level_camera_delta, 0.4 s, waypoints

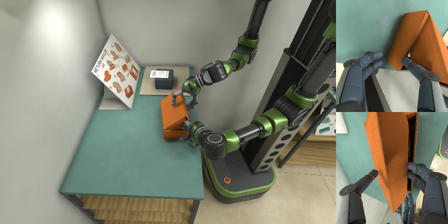R 55 660 675, -39 92 -3, 92 39 8, 63, tips 0 -40 146, 12 40 147, -12 40 147. L 83 723 534, -21 85 49, -37 -53 76, 40, tips 0 29 145, 12 -28 146, -12 -28 147. Base. Camera 1646, -1 73 69, 100 2 0

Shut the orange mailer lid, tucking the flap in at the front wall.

R494521499503500472498t500500500i500499500m500499500 L500506501498500498485t500495499i500500500m500500500 B500500500
